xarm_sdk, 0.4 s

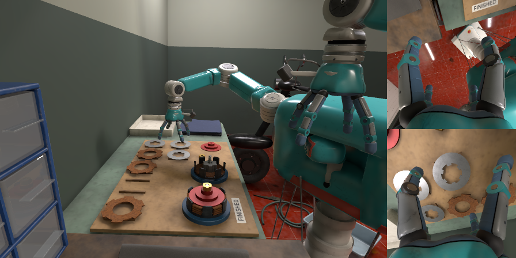R 353 -568 874, 0 1 -100, 100 -6 0, 126, tips 0 -70 124, 92 0 112, 0 70 124, -95 0 110. L 352 104 1092, 0 0 -100, 0 -100 0, 126, tips 0 73 123, 73 0 123, 0 -73 123, -73 0 123. Base. Camera 766 330 1223, -47 -83 -31, -87 49 2
right.set_servo_cartesian([353.2, -568.5, 874.1, 179.8, -0.3, 86.3])
right.set_gripper_position(850)
right.move_thumb(0.0, -69.8, 123.6)
right.move_index(91.8, 0.0, 112.5)
right.move_middle(0.0, 69.7, 123.7)
right.move_ring(-94.7, 0.0, 109.9)
left.set_servo_cartesian([351.8, 104.3, 1092.2, 180.0, 0.1, 0.0])
left.set_gripper_position(850)
left.move_thumb(0.0, 72.7, 123.1)
left.move_index(72.8, 0.0, 123.1)
left.move_middle(0.0, -72.8, 123.1)
left.move_ring(-72.8, 0.0, 123.1)
base.move(0.0, 0.0, 0.0)

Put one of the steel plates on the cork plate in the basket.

right.set_servo_cartesian([363.9, -620.3, 873.4, 179.9, -0.1, 70.0])
right.set_gripper_position(848)
right.move_thumb(0.0, -69.9, 123.5)
right.move_index(96.1, 0.0, 108.4)
right.move_middle(0.0, 68.9, 123.8)
right.move_ring(-96.0, 0.0, 108.7)
left.set_servo_cartesian([352.0, 104.4, 1092.1, 180.0, 0.2, 0.0])
base.move(-0.1, 0.0, 0.0)
